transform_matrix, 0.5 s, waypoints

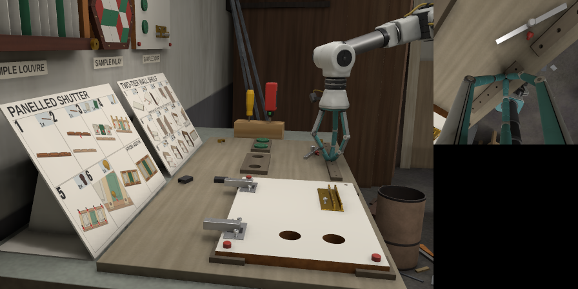R 224 -535 41, 0 0 -100, -98 20 0, 4, tips 0 -8 199, 8 6 199, -6 4 199. Base. Camera 890 503 360, -28 -93 -23, -96 29 1
matrix: -0.203 -0.979 -0.004 0.224 -0.979 0.203 -0.001 -0.535 0.002 0.003 -1.000 0.041; gripper: 0.004; thumb: 0.000 -0.008 0.199; index: 0.008 0.006 0.199; middle: -0.006 0.004 0.199
base: 0.000 0.000 0.000

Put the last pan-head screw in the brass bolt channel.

matrix: 0.406 -0.914 -0.003 0.234 -0.914 -0.406 0.000 -0.512 -0.001 0.002 -1.000 0.041; gripper: 0.001; index: 0.006 0.004 0.199
